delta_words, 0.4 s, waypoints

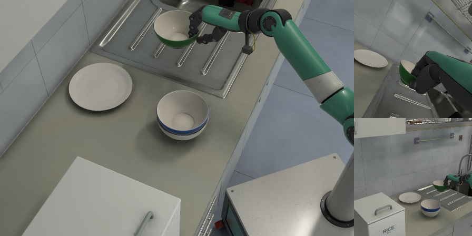R 75 1031 1104, -43 87 25, -75 -50 44, 4, tips 21 46 152, 29 69 155, 6 71 155. Camera 1175, 1 79 61, 100 -1 0

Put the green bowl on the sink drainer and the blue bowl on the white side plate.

R left 8 down 46 away 78 tipaway 1 cw 15 tipleft 1 close 4t503527489i501479490m501488495
